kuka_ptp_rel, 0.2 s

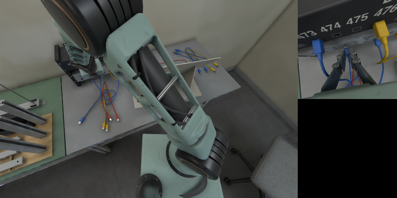R joints -59 37 -8 103 -31 18 58, 452 449 838, 44 19 -88, 40 -92 0, 13. Torso joints 287. Base. Camera -15 136 1405, 49 1 -87, 3 -100 0

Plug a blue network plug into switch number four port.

PTP_REL {A1 -0.09, A2 0.51, A3 -0.40, A4 -0.62, A5 -0.21, A6 -0.33, A7 0.17}
GRIP(0.1)
